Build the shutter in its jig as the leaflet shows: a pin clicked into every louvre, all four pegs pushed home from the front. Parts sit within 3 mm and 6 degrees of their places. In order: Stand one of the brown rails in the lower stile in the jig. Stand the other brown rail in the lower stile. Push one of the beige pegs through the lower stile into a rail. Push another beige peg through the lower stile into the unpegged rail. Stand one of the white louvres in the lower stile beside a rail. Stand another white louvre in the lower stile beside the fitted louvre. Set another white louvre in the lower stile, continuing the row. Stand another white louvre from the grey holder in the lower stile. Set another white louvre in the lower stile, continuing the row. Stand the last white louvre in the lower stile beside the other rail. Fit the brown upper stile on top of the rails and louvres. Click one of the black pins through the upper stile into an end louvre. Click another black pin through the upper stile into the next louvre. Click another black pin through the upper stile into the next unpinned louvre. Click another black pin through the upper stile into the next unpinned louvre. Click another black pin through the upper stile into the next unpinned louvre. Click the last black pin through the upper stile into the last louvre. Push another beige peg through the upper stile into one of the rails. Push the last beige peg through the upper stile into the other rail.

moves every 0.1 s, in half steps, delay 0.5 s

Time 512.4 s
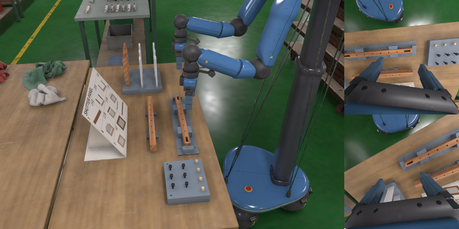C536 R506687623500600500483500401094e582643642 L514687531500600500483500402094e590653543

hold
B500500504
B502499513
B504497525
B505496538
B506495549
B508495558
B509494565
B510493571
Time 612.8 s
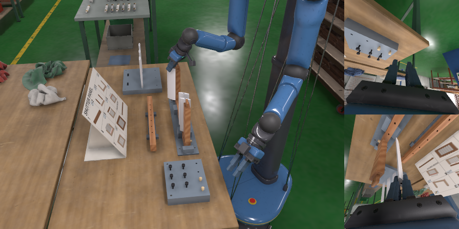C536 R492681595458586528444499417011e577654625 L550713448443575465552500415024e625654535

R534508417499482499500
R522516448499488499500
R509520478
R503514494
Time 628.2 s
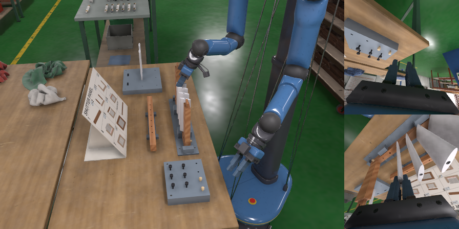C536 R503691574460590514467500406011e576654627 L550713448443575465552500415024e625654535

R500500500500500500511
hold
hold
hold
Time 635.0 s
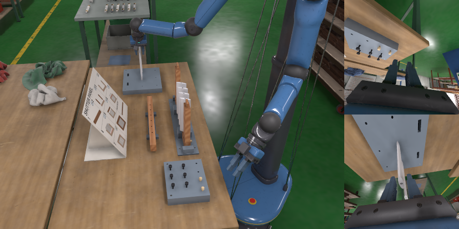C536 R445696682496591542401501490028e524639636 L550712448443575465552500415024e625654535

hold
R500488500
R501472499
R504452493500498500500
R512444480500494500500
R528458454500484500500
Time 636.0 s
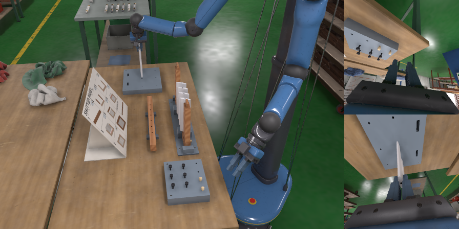C536 R445688681495591542401500488011e525640636 L550712448443575465552500415024e625654535

R535500436500478500500
R532498438500480500500
R531498440500482500500
R534496437499480499500
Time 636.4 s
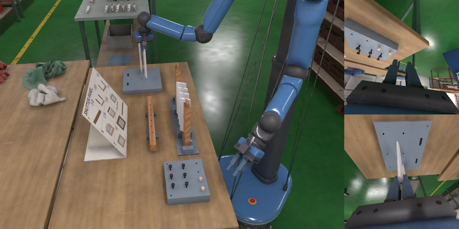C536 R454684667488591540404500472011e536646630 L550712448443575465552500415024e625654535

R535496433499478499500
R534496437500480500500
R531498443500482500500
R532498441499480501500
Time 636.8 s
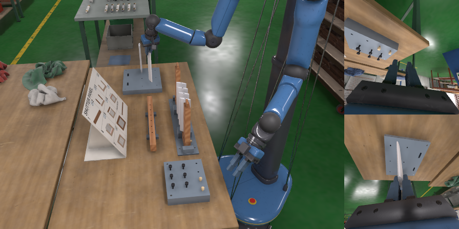C536 R461684653481591538410499457011e548651625 L550712448443575465552500415024e625654535

R537496434499478501500
R537496437500480500500
R534498443500480500500
R534498443499480499500
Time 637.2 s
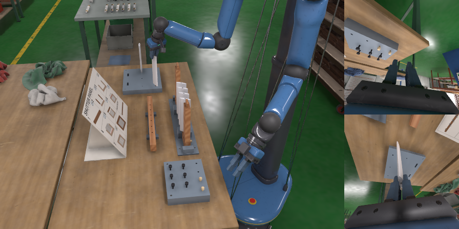C536 R469683639476591535417500444011e558653622 L550712448443575465552500415024e625654535

R537498437499480499500
R537500437500478500500
R537500440500478500500
R537500443500480500500
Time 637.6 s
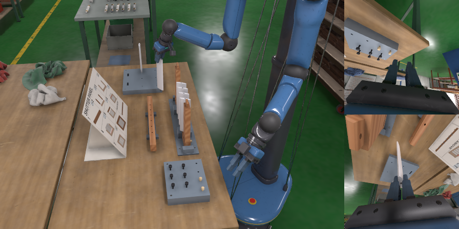C536 R476682625470590531427499431011e567654621 L550712448443575465552500415024e625654535

R539500443500480500500
R542502440499478499500
R548504435499476499500
R552506433500476500500
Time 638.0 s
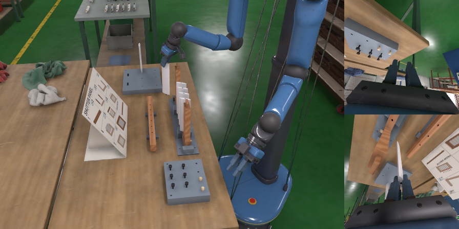C536 R484682611465590525440499420011e574655623 L550712448443575465552500415024e625654535

R551508437500476500500
R532514458499484499500
R513520482499494499500
R502514496
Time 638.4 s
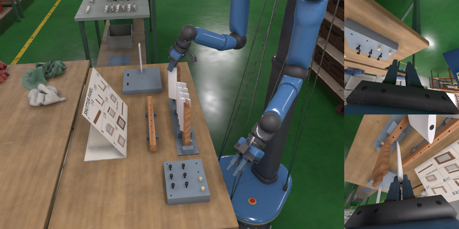C536 R493682598462590520453500411011e579654626 L550712448443575465552500415024e625654535

R500506500
hold
hold
hold
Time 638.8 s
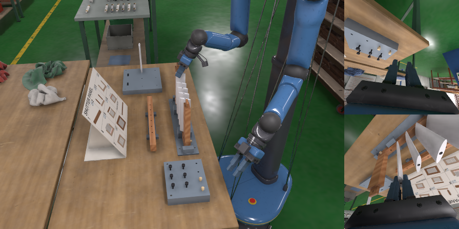C536 R502684587460590514466500406011e582654631 L550712448443575465552500415024e625654535

hold
hold
R497502500
R497506500
R499508501
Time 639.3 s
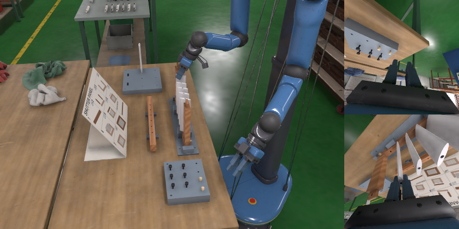C536 R502686587460591514467500406011e582654631 L550712448443575465552500415024e625654535

R500510503
R500510500
R500510500
R500510500
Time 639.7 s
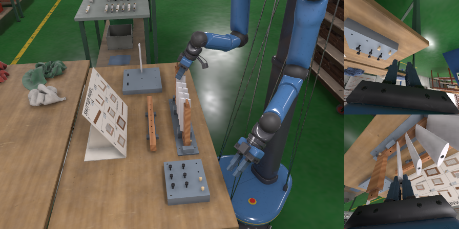C536 R502686587460591514467500406011e582654631 L550712448443575465552500415024e625654535

R500510500
R500510500
R500506500
R500502500
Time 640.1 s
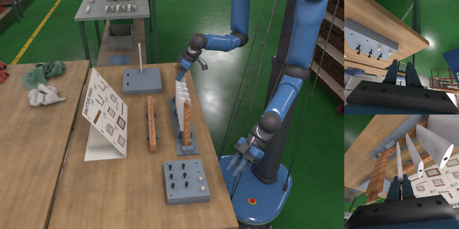C536 R502689587460590514466500406011e583654631 L550712448443575465552500415024e625654535

hold
hold
R500502500500498500511
hold
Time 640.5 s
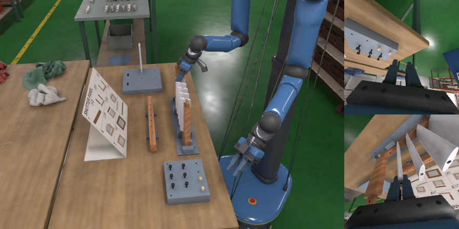C536 R502691587460591514466500406011e583654632 L550712448443575465552500415024e625654535

R501502501500500500500
hold
hold
hold
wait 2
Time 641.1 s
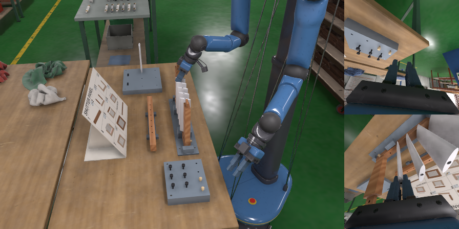C536 R502691587460590514467500405011e583653632 L550712448443575465552500415024e625654535

R500488500
R499472501500500500508
R496450504500502500500
R490440513500504500500
R468458539500512500500
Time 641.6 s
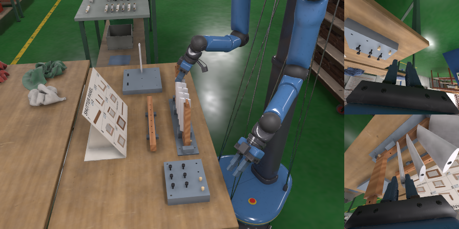C536 R502691587460590514467500406022e583653632 L550712448443575465552500415024e625654535

R448482564499520499500
R442498575499524499500
R445502575500524500500
R453502567500520500500
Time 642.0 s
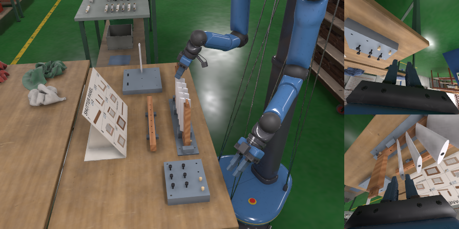C536 R501683588460591514466499406022e582654631 L550712448443575465552500415024e625654535

R462500559500516500500
R463500563500518500500
R459500570500520500500
R460500566499518501500
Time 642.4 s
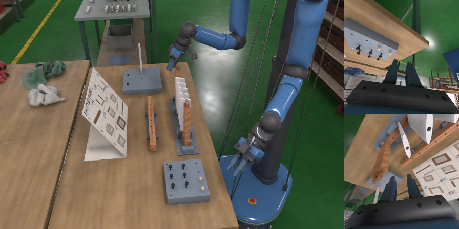C536 R491680601463591518453499412030e579654626 L550712448443575465552500415024e625654535

R466500560499516501500
R466500566499518499500
R465500573500520497500
R467500567500518500500
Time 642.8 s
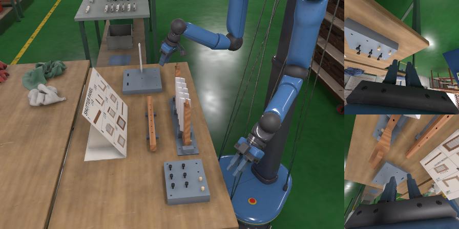C536 R482680616467592523441498419030e574655623 L550712448443575465552500415024e625654535

R472498560500516500500
R469498566500518500500
R466500574500520500500
R470500570499518499500
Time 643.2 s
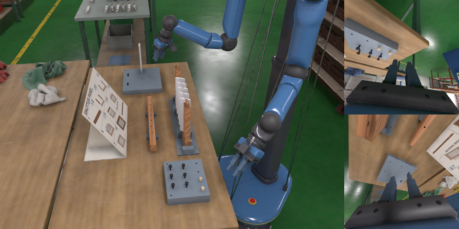C536 R474680630471592526430498428030e567654622 L550712448443575465552500415024e625654535

R473500562499516499500
R473502567500518500500
R470502576500520500500
R473500570500518500500
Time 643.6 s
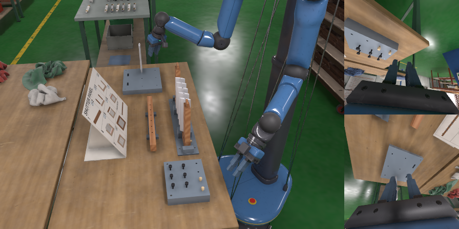C536 R467680645475592529421497439030e558653623 L550712448443575465552500415024e625654535

R476502562501516499500
R473504567500518497500
R470504576499520499500
R473504570500518500500
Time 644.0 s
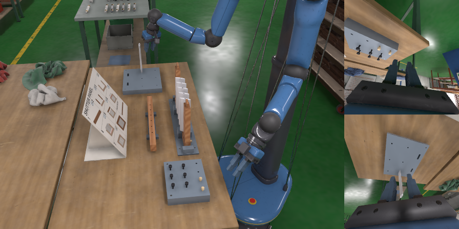C536 R460681661480593531413498450030e548651627 L550712448443575465552500415024e625654535

R476506562500514500500
R476508567500516500500
R471510577499520499500
R470512581499522499500
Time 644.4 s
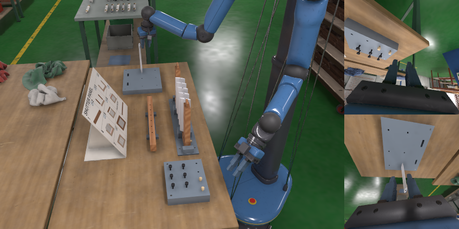C536 R454681676486593533407499463030e538647633 L550712448443575465552500415024e625654535

R469512577500520500500
R476510556500514500500
R487504532500510500500
R497500514
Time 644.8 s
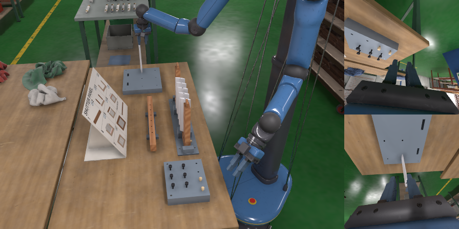C536 R448683692491594534403500476030e528641640 L550712448443575465552500414024e625654535

R501498504
R500498500
hold
hold
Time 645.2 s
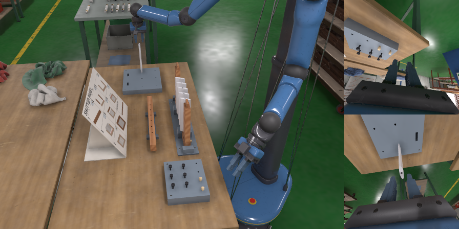C536 R442686706497594534401501489030e517630650 L550712448443575465552500414024e625654535

hold
hold
hold
hold
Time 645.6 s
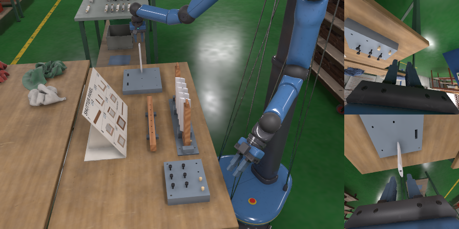C536 R442686707497594534401500490030e515628651 L550712448443575465552500415024e625654535

hold
R501510499
R501520499
R500532500499500501500
R500538500
R500534500
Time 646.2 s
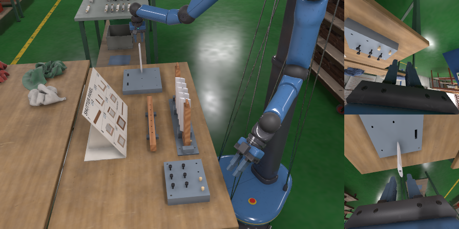C536 R442686707497594534401500490030e515628651 L550712448443575465552500415024e625654535

R500524500
R500512500
hold
hold
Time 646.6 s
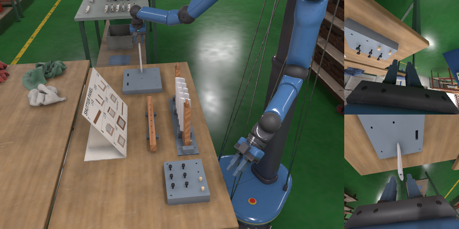C536 R442690707496594534401500490030e515628651 L550712448443575465552500415024e625654535

R501500499500500500470
hold
hold
hold
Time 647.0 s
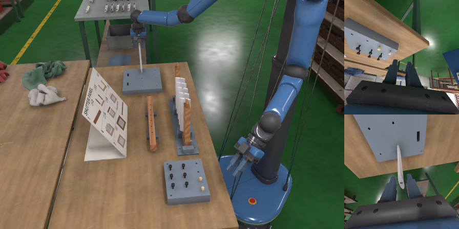C536 R442696707496594534401500490030e515627652 L550712448443575465552500415024e625654535

hold
hold
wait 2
R500486500
R500472500
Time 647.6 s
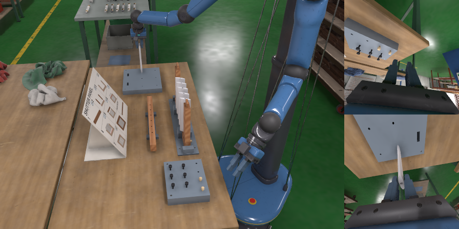C536 R442696707496594534401500490012e515627652 L550712448443575465552500415024e625654535

R503454494500498500500
R505442482500496500500
R511452451500488500500
R519470421499480499500
R523482409500476500500
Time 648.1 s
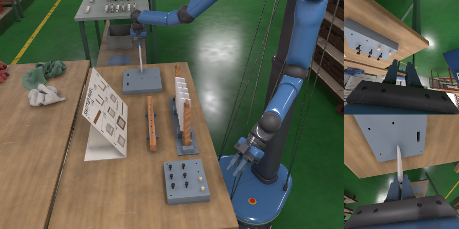C536 R442695707496594534401499490011e515628652 L550712448443575465552500415024e625654535

R522486410500478500500
R519490424499482499500
R516490435499484499500
R517490431500482500500
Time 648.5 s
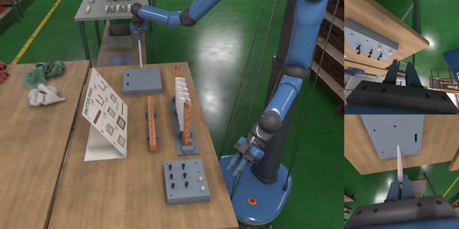C536 R443684702494594534401499485011e519632648 L550712448443575465552500415024e625654535

R520490423500480500500
R520490425499482499500
R518490435499486499500
R520490431499484501500
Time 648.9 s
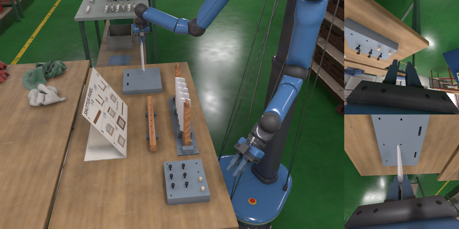C536 R448681683489594532405499469011e528641638 L550713448443575465552500415024e625654535

R524490421499480501500
R523492428500482500500
R521494438500486500500
R524494433497484500500
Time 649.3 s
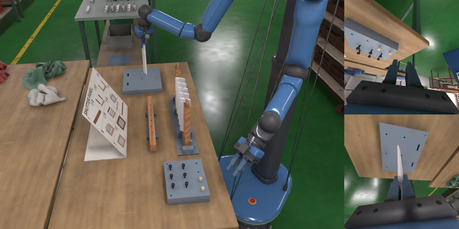C536 R452679667485594530410499456011e535646631 L550712448443575465552500415024e625654535

R530492424497482500500
R528494431500482500500
R528496440500484500500
R534498437500482500500
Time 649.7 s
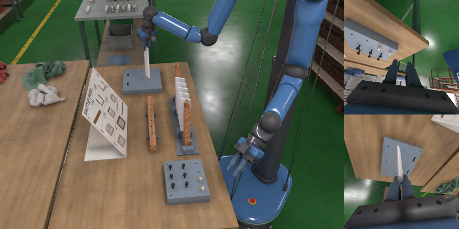C536 R457676651480594528417499445011e543649626 L550712448443575465552500415024e625654535

R538500433500480500500
R537500437500482500500
R537502446499484499500
R542506446499482499500
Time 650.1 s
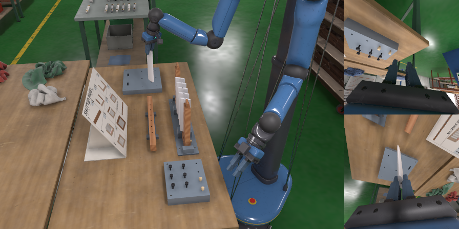C536 R463675636476594524425498434011e550652622 L550712448443575465552500415024e625654535

R551508443500480500500
R551508449500480500500
R548510457500482500500
R557516459500480500500
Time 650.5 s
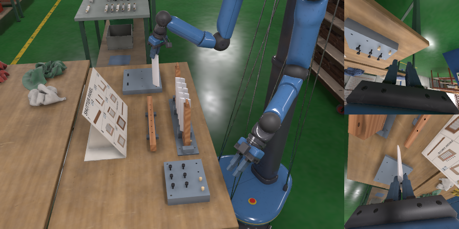C536 R470675622473594521434498425011e558653620 L550712448443575465552500415024e625654535

R570522458501476499500
R574526462501476499500
R569528470500478500500
R544528483500486500500
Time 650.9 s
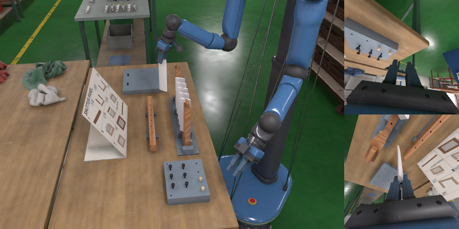C536 R481676610470594517446498416011e568654621 L550713448443575465552500415024e625654535

R517524495
R503514500
R499506499
hold
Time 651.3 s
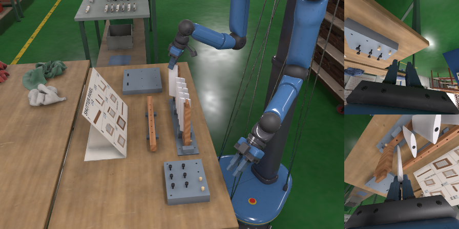C536 R495681601468594513461500408011e581654626 L550713448443575465552500415024e625654535

hold
hold
hold
hold
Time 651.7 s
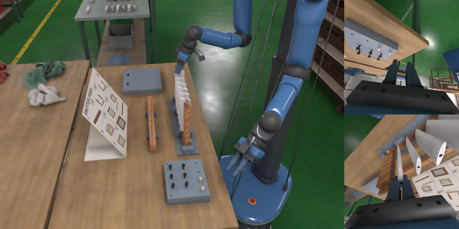C536 R501686599467594511467500406011e587653630 L550712448443575465552500415024e625654535

hold
R500500500
R500504500
R500508500
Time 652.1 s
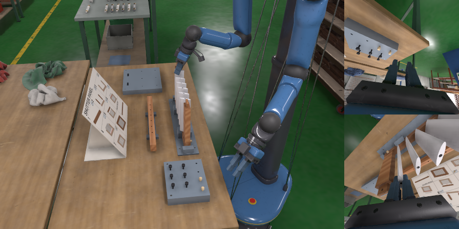C536 R501686598467594511467500406011e587653630 L550712448443575465552500415024e625654535

R501510501
R501510501
R500510500
R500512500
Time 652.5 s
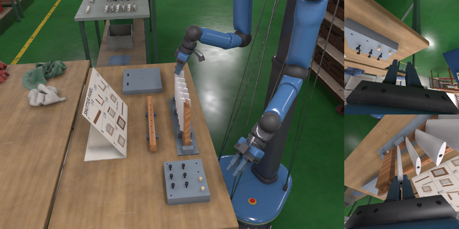C536 R501686598467594511467500406011e587653630 L550712448443575465552500415024e625654535

R500512500
R501510499
R501508499
R500508500
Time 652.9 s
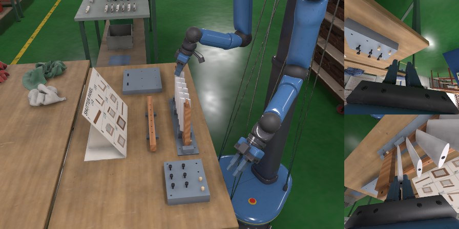C536 R501688598467594511467500406011e587653631 L550712448443575465552500415024e625654535

hold
hold
hold
R500500500
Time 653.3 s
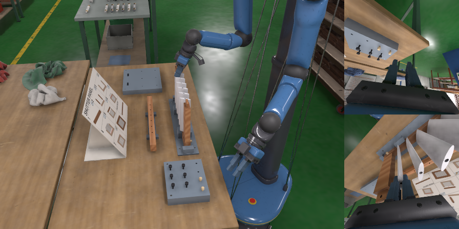C536 R501691598467594511467500406011e588653631 L550712448443575465552500415024e625654535

hold
hold
hold
R500500500500500500511
hold
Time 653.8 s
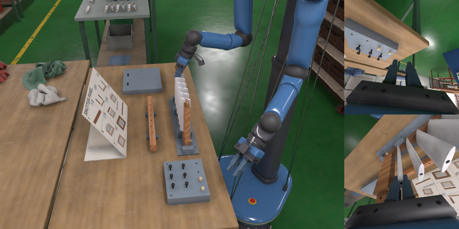C536 R501691598467594511467500406011e588653631 L550712448443575465552500415024e625654535

hold
hold
hold
hold
R501488501
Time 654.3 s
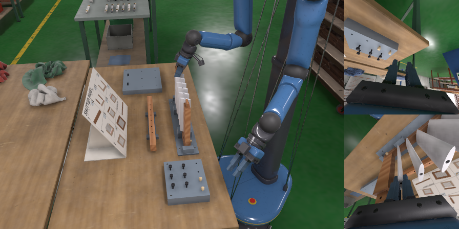C536 R501691598467594511467500406011e588653631 L550712448443575465552500415024e625654535

R501474501
R497452500500498500500
R494436500500494500530
R480440500500484500500
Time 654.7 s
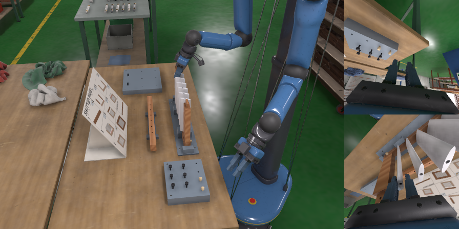C536 R501692598467594511467500406022e588653631 L550712448443575465552500415024e625654535

R463454499499474501500
R456466498497468503500
R456474495497466503500
R461482494498468504500
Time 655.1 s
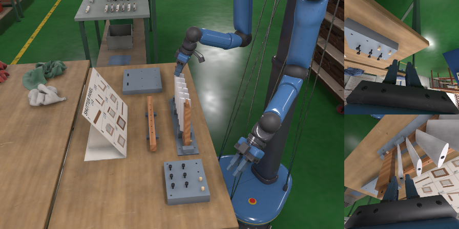C536 R501686598467594511467500406022e586653630 L550712448443575465552500415024e625654535

R469490494498472504500
R472496494497474503500
R472500491497476503500
R471504489497474503500
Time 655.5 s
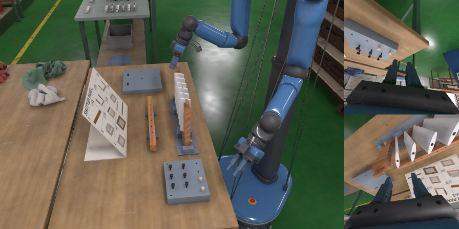C536 R494675598465594504485498401052e581654626 L550712448443575465552500415024e625654535

R469510488497470503500
R472510488497474503500
R479514490497478503500
R478518488497474506500
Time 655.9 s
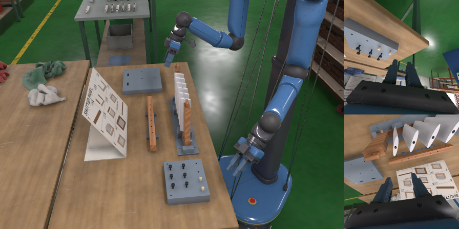C536 R486672597463593494507496400052e575655623 L550712448443575465552500415024e625654535

R473524484497470506500
R476524484497474503500
R481524485497478503500
R482528484497476503500
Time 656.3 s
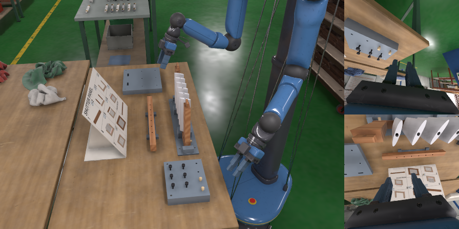C536 R480674594464592484528495404052e571655622 L550712448443575465552500415024e625654535

R482534481497472503500
R483536480496472504500
R485536478496474504500
R486534480497474503500
